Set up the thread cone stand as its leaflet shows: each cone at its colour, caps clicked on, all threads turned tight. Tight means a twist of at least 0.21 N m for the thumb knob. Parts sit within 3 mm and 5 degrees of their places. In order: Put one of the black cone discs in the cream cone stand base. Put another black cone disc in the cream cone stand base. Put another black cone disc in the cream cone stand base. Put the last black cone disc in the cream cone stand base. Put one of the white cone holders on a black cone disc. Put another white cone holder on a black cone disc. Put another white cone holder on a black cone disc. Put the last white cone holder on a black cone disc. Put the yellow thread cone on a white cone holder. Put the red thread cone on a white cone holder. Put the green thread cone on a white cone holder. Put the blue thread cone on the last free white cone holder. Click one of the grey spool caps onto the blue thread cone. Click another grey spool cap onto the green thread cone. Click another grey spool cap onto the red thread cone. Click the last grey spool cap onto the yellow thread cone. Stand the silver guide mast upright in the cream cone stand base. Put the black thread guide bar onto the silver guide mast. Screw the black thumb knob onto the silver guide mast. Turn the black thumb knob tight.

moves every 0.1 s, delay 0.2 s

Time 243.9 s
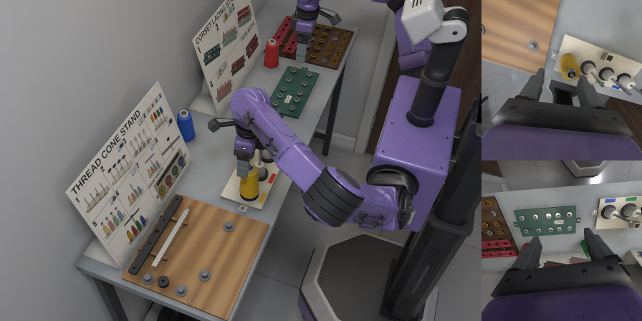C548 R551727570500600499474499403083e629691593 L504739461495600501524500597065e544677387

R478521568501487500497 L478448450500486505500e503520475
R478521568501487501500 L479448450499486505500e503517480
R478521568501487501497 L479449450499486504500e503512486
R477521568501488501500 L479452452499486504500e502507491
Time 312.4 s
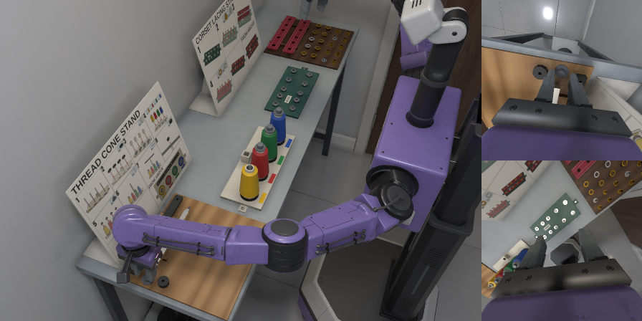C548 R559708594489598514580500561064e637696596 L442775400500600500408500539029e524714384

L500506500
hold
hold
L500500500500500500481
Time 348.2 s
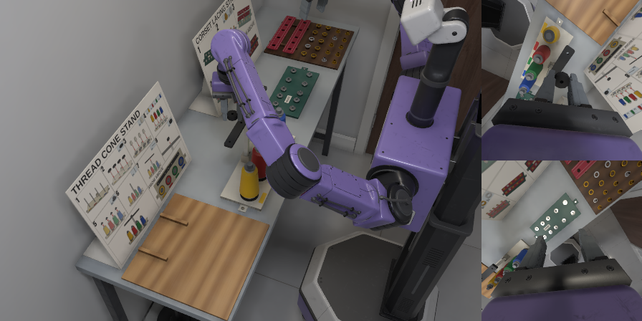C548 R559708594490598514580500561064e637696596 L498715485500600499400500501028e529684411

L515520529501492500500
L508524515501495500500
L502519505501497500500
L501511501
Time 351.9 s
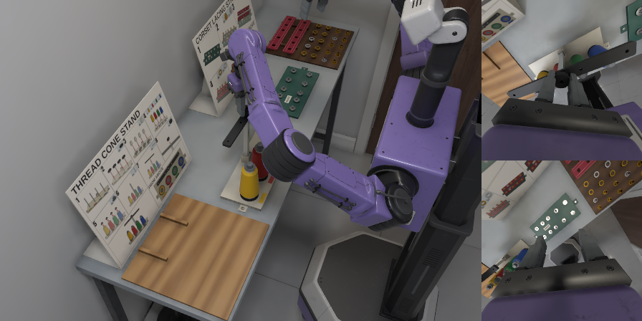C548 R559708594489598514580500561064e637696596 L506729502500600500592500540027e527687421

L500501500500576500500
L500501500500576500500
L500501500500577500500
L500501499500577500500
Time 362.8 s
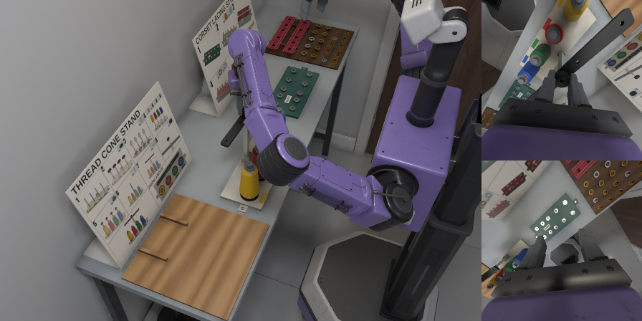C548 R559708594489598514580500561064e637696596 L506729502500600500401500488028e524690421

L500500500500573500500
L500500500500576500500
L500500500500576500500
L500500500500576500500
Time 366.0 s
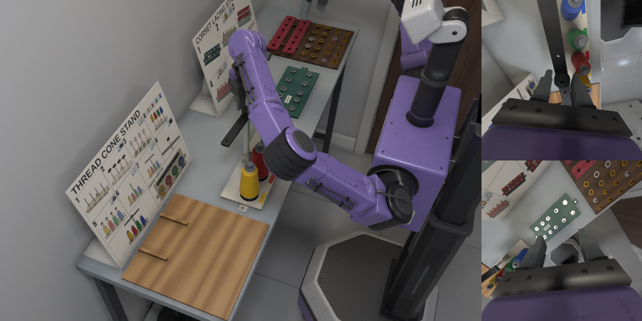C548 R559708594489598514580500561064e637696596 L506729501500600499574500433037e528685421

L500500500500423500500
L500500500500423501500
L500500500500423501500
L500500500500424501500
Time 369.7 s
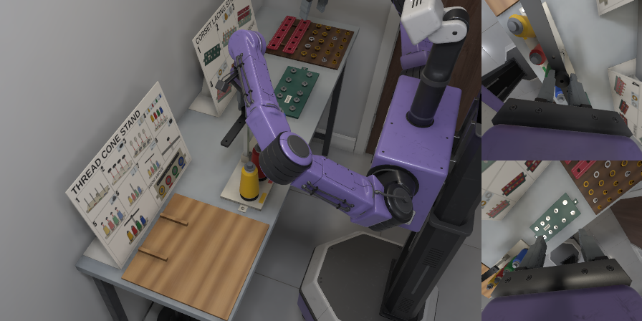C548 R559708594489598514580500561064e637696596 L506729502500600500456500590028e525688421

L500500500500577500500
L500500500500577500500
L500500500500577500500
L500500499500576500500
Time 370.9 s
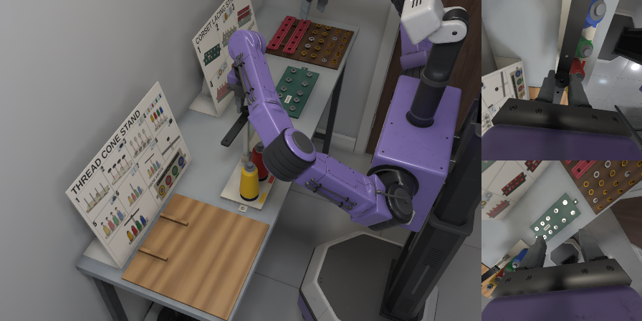C548 R559708594489598514580500561064e637696596 L506729501500600500585500448028e527686421

L500500500500564500500
L500500500500541500500
L500500500500520500510
hold
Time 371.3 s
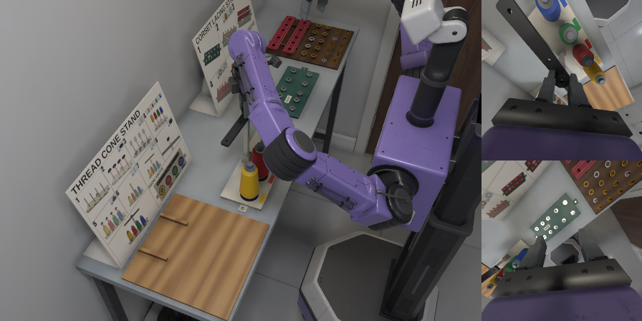C548 R559708594489598514580500561064e637696596 L506729501500600500529500404028e528685421

hold
hold
L500500500500486500500
L500500500500463500500
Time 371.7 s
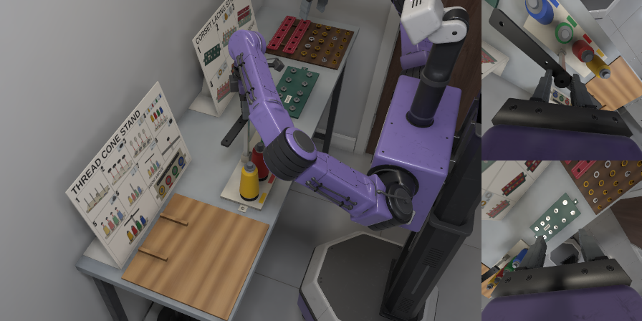C548 R559708594489598514580500561064e637696596 L506729502500600500512500401038e528685421

L500500500500441500500
L500500500500429500500
L500499499500424500500
L500499499500423500500
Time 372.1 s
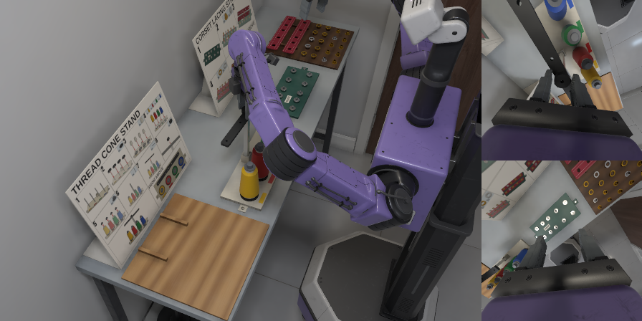C548 R559708594489598514580500561064e637696596 L506729502500600500551500414038e528685421

L500500499500422501500
L500500500500422501500
L500500500500422501500
L500500500500422500500
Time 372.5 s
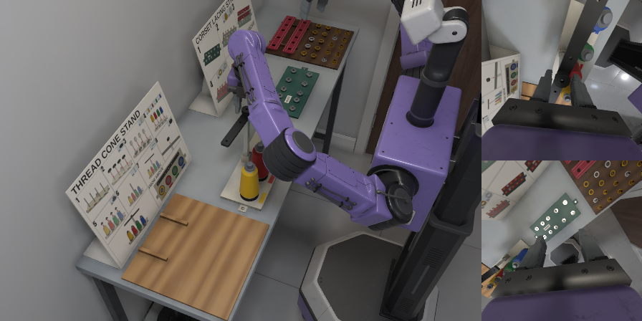C548 R559708594489598514580500561064e637696596 L506729501500600500599500483038e527686421

L500500500500423500500
L500500500500423500500
L500500500500422500500e497505500
L500500500500422500500
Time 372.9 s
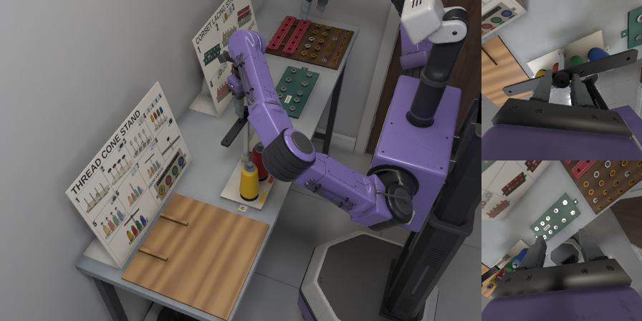C548 R559708594489598514580500561064e637696596 L506729501500600500577500564038e527686421

L500500500500422501500
L500500500500422501500
L501500500500422500500
L501500500500422500500
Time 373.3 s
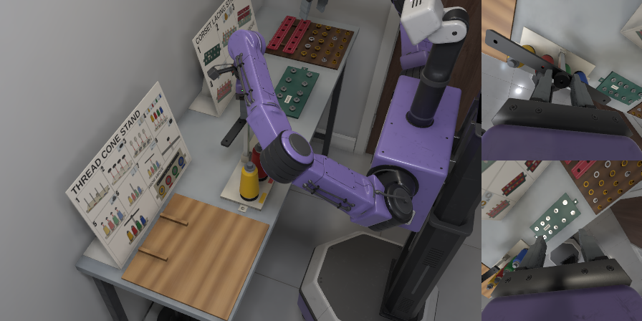C548 R559708594489598514580500561064e637696596 L506729501500600500511500599038e526688421

L500500500500436500500
L500500500500459500500
hold
hold
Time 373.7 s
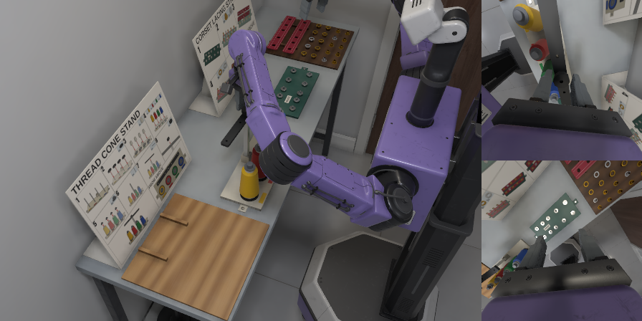C548 R559708594489598514580500561064e637696596 L506729502500600500428500569038e526688421

L500500499
hold
L500500499500500500495
L500500500
L500500500500500500495
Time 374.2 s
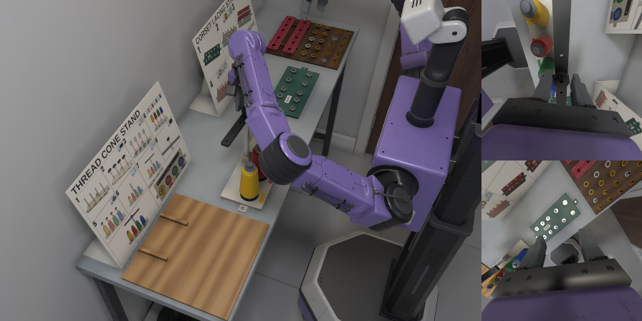C548 R559708594489598514580500561064e637696596 L506729501500600500421500561038e525689421

hold
L500500500500500500496
hold
L500500500500504500500
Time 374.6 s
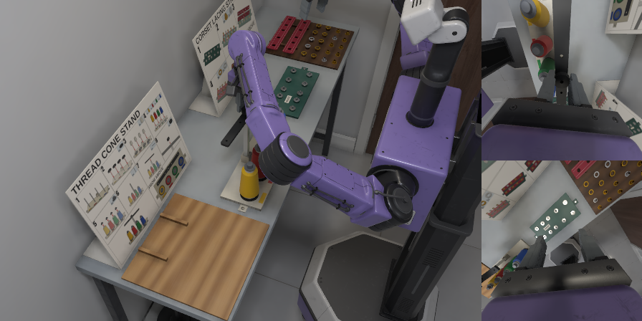C548 R559708594489598514580500561064e637696596 L506729501500600500421500561028e525689421

L500500500500524500500
L500500500500548500500
L500500500500566500500
L500500500500574500500
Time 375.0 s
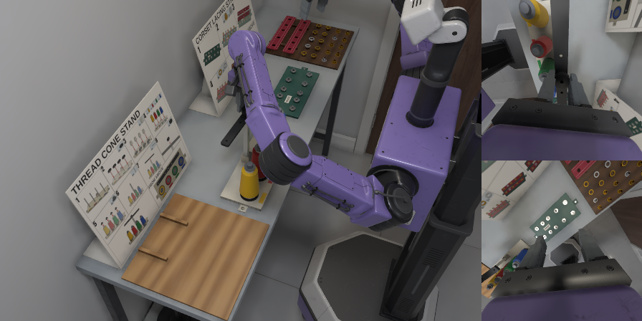C548 R559708594489598514580500561064e637696596 L506729501500600500425500566028e525689421

L500500500500577500500
L500500500500577500500
L500500500500578500500
L500500500500578500500
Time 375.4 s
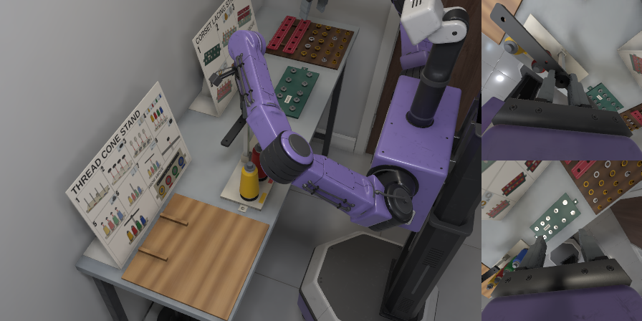C548 R559708594489598514580500561064e637696596 L506729501500600500492500600028e526688421

L500500500500578500500
L500500500500578500500
L500500499500578500500
L500500499500578500500
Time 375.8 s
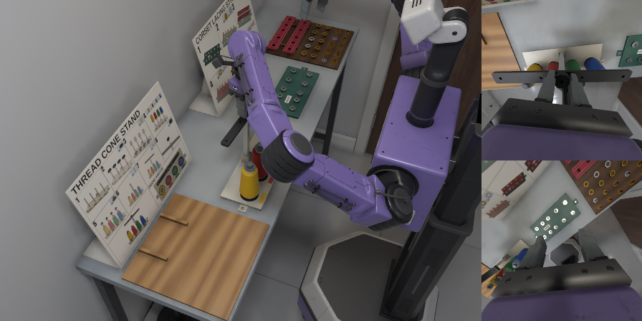C548 R559708594489598514580500561064e637696596 L506729502500600500563500577028e527687421

L500500499500578500500
L500500500500577500500
L500500500499577500500
L500500500499578500500
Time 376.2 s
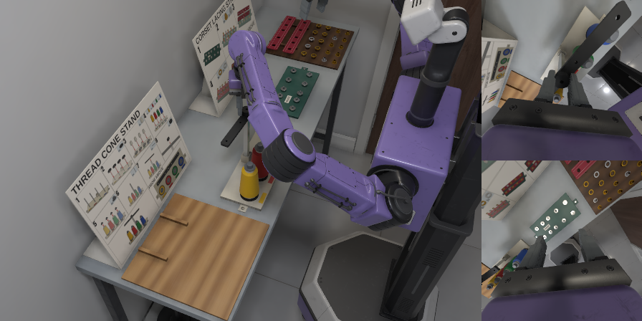C548 R559708594489598514580500561064e637696596 L506730501500600500600500490028e527686421

L500500500500578500500
L500500500500574500500
L500500499500554500500
L500500500500530500510
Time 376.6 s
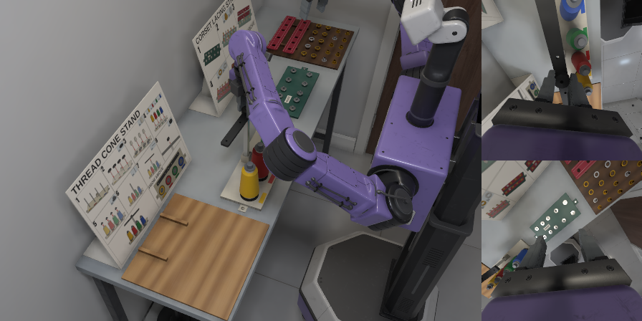C548 R559708594489598514580500561064e637696596 L506730502500600500565500424028e528685421

hold
hold
hold
L500499499500496500500
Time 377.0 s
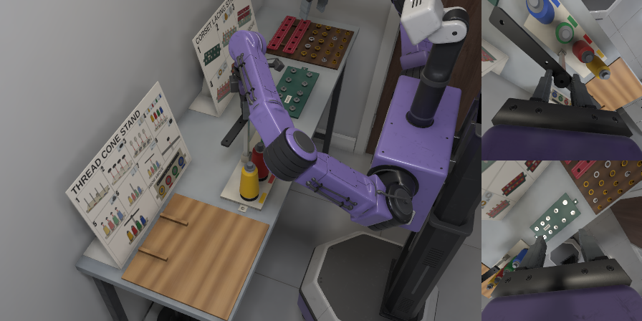C548 R559708594489598514580500561064e637696596 L506730502500600500513500401038e528685421

L500499499500476500500
L500500499500453500500
L500500500500434500500
L500500500500426500500
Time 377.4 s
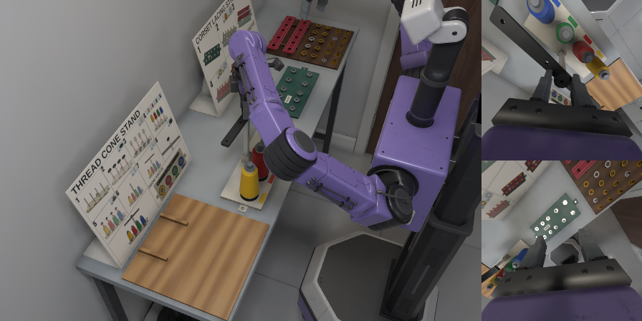C548 R559708594489598514580500561064e637696596 L506730501500600500515500401038e528685421

L500500500500423500500
L500500500500422500500
L500500500500422500500
L500500500500422500500
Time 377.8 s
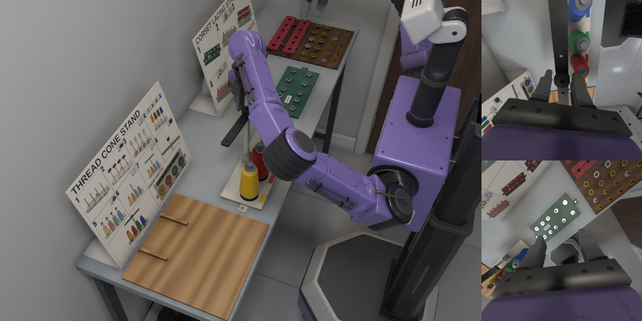C548 R559708594489598514580500561064e637696596 L506729501500600500582500443038e528686421

L500500500500422501500
L500500500500422501500
L500500500500423501500
L500500500500423500500e496506500
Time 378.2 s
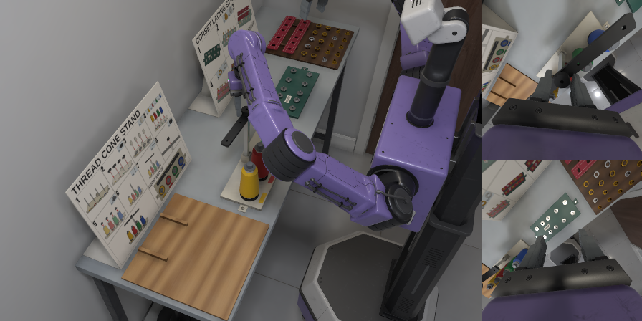C548 R559708594489598514580500561064e637696596 L506729502500600500597500526038e527686421

L500500500500422500500
L500500500500422500500
L500500499500422500500
L500500500500422500500
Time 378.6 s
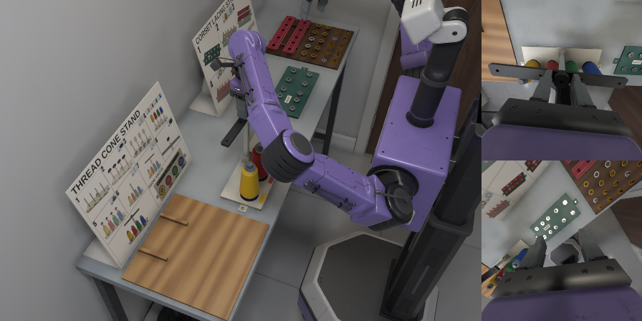C548 R559708594489598514580500561064e637696596 L506730502500600500542500591038e526687421

L500500500500422501500
L500500500500426501500
L500500500500447500500
L501500500500470500500
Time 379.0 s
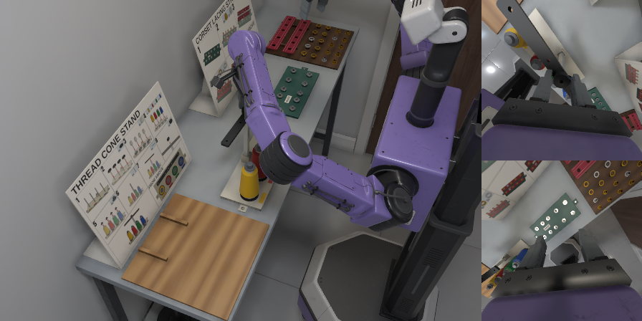C548 R559708594489598514580500561064e637696596 L506730501500600500457500590038e526689421

hold
hold
hold
hold
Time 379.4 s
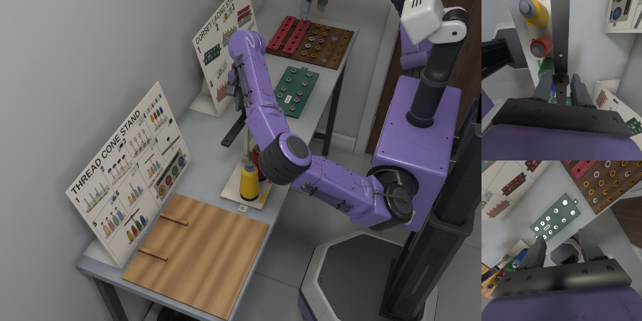C548 R559708594489598514580500561064e637696596 L506730502500600500421500561038e525689421

L500500499500500500486
hold
hold
hold
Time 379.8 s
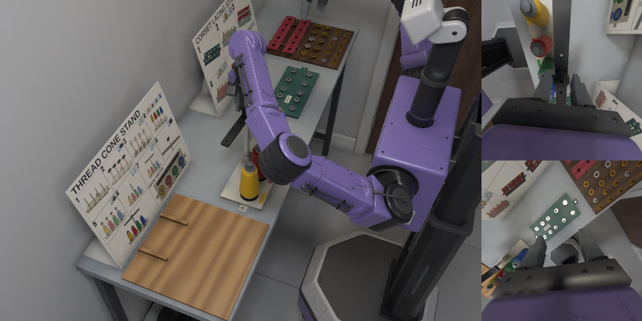C548 R559708594489598514580500561064e637696596 L506730502500600500421500561037e525689421

L500500500500512500490
L500500500500533500490
L500500500500553500490
L500500500500565500500
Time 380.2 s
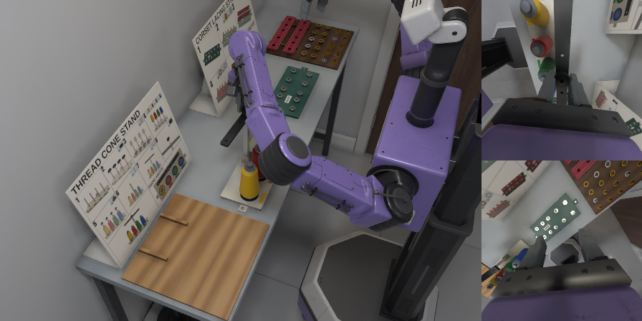C548 R559708594489598514580500561064e637696596 L506730501500600500422500563028e525689421

L500500500500570500500
L500500500500571500500
L500500500499571500500
L500500500499571500500
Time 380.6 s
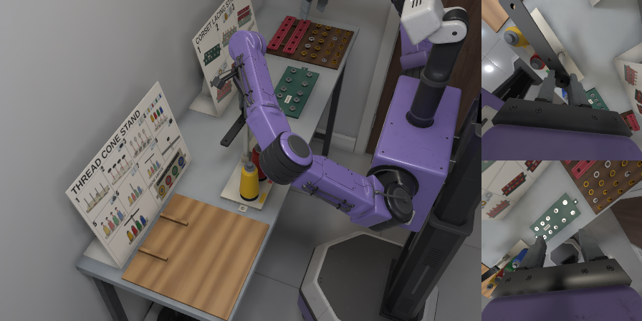C548 R559708594489598514580500561064e637696596 L506730501500600500466500594028e526688421

L500500500499571500500
L500500499500571500500
L499500499500571500500
L499500499500571500500
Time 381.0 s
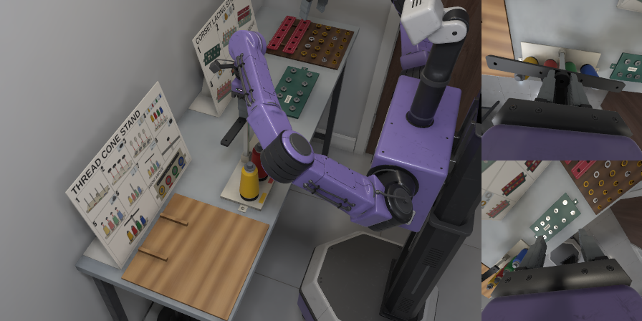C548 R559708594489598514580500561064e637696596 L506730502500600500552500585028e526687421

L499500500499566500500
L500500500499555500500
L500500500500546500500
L500500500500540500500
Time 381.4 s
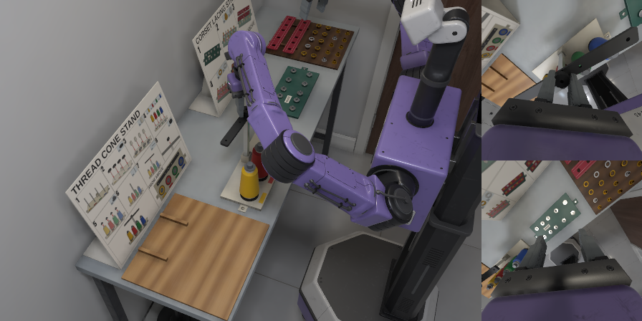C548 R559708594489598514580500561064e637696596 L506730501500600500595500532028e527687421

L500500500500538500500
L500500500500538500500
L500500500500532500500
hold
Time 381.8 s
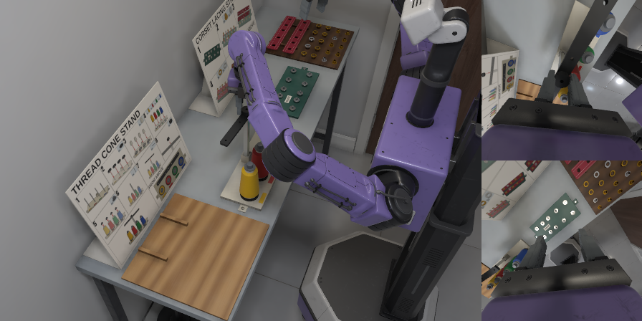C548 R559708594489598514580500561064e637696596 L506730501500600500597500475028e527686421

L500500500500510500500
hold
hold
hold
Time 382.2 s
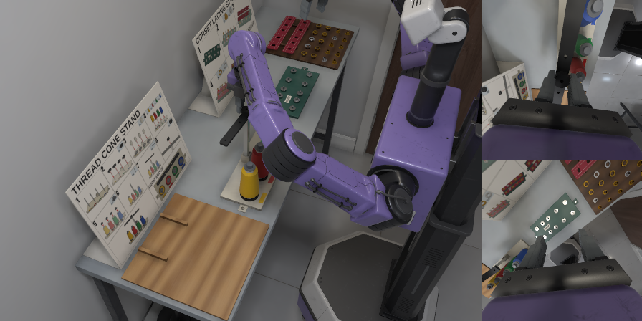C548 R559708594489598514580500561064e637696596 L506730501500600500587500450028e527686421

L500500500500510500500
L500500500500517500500
L500500500500517500500
hold
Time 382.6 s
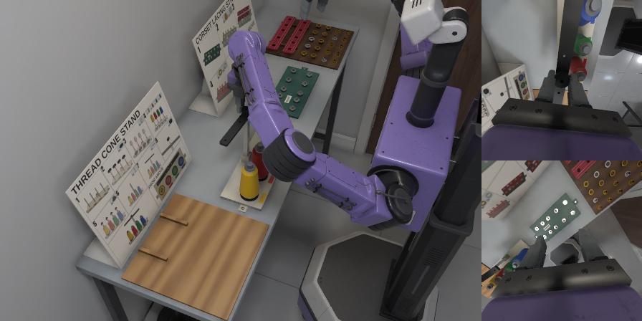C548 R559708594489598514580500561064e637696596 L506730501500600500586500448028e527686421

hold
hold
hold
L500500500500495500500
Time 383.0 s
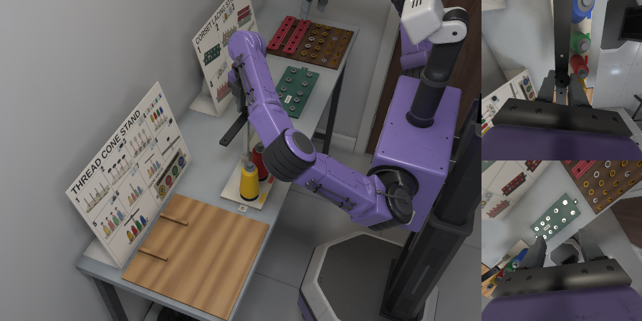C548 R559708594489598514580500561064e637696596 L506730501500600500578500437028e527686421

L500500500500489500500
L500500500500489500500
hold
hold
hold
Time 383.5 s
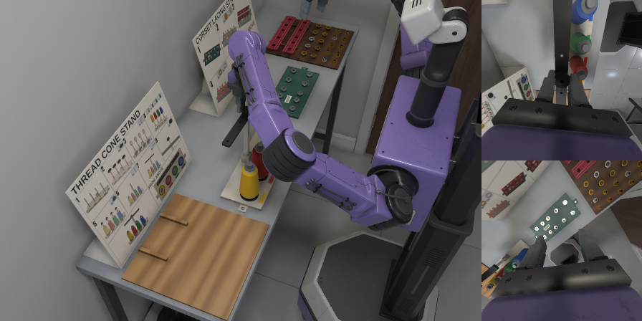C548 R559708594489598514580500561064e637696596 L506730501500600500582500442028e527686421

hold
L500500500499500500512
hold
hold
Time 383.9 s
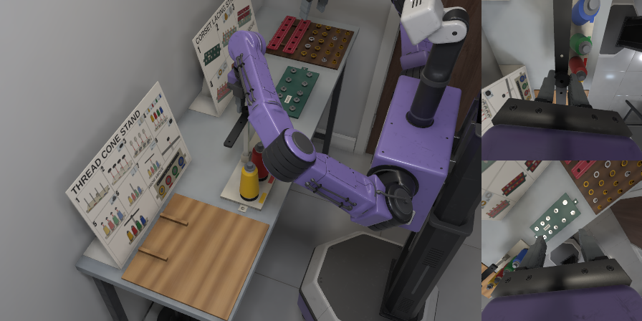C548 R559708594489598514580500561064e637696596 L506730501500600500584500446028e527686421

hold
hold
hold
L500490500501500500503
L500480500501500500506
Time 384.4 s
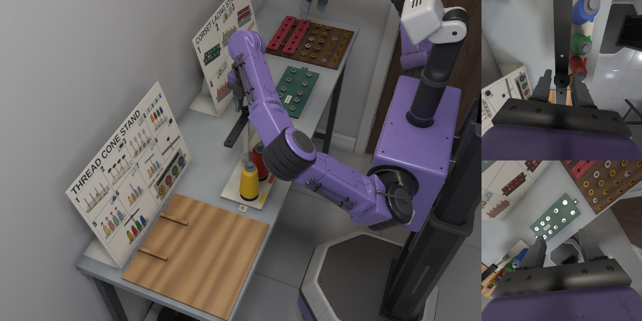C548 R559708594489598514580500561064e637696596 L506730501500600499584499445040e527686421

L502466499
L507458497500500500505
L521459491
L537466485500500500504
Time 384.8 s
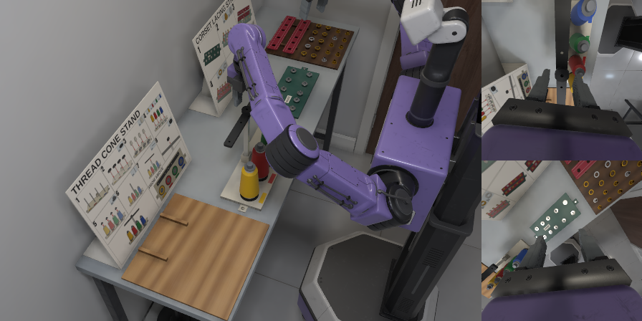C548 R559708594490598514580500561064e637696596 L506725501500600500584500445046e529684422

L550477479
L558485475500500500504
L558490474
L554493476
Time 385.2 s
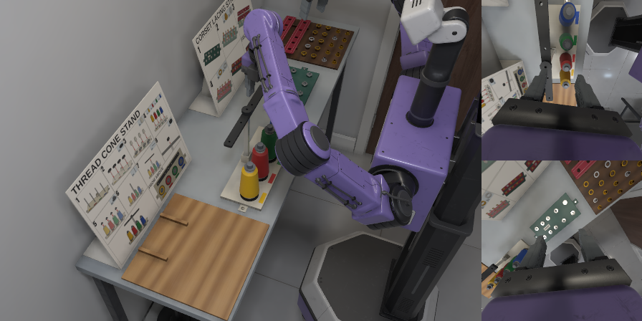C548 R559708594490598514580500561064e637696596 L516713498500600500584500446055e533678418

L544495481
L534496486
L521498491
hold
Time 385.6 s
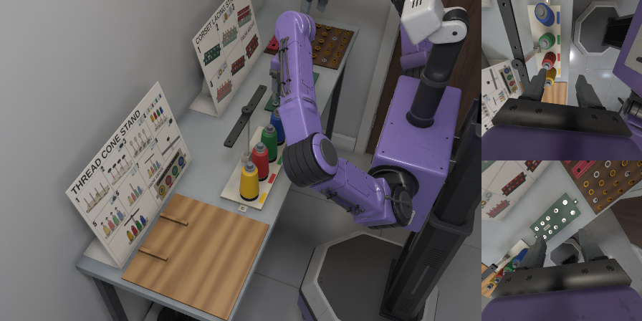C548 R559708594489598514580500561064e637696596 L535710490499600500584501446059e536676409

hold
hold
hold
hold
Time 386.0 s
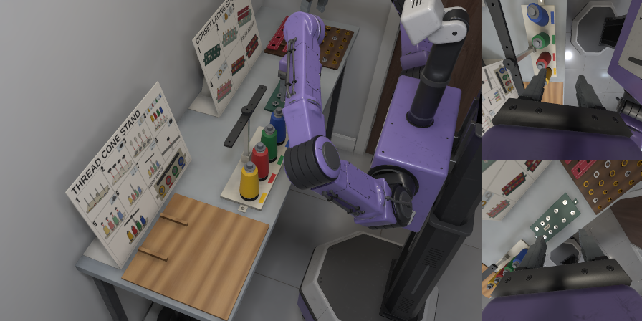C548 R559708594489598514580500561064e637696596 L538710488500600500584500446059e537676407

hold
hold
hold
hold
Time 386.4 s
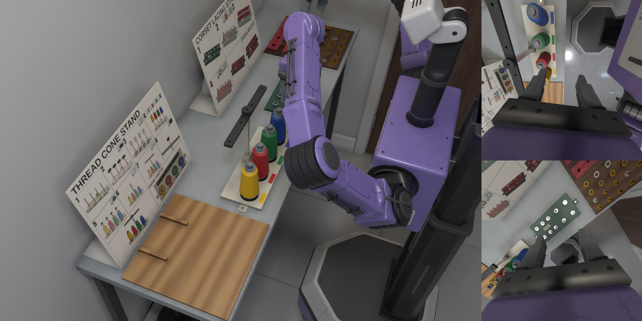C548 R559708594489598514580500561064e637696596 L538710488500600500584500446059e537676407

hold
hold
hold
hold
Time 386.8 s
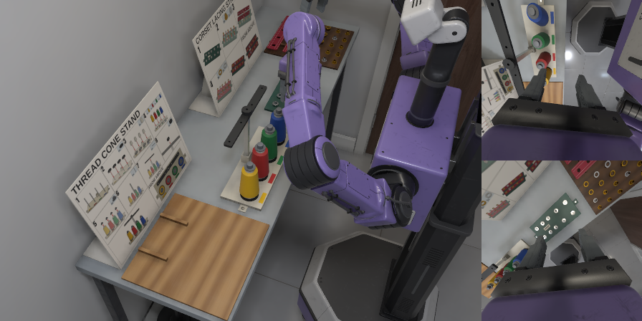C548 R559708594489598514580500561064e637696596 L538710488500600500584500446059e537676407

done
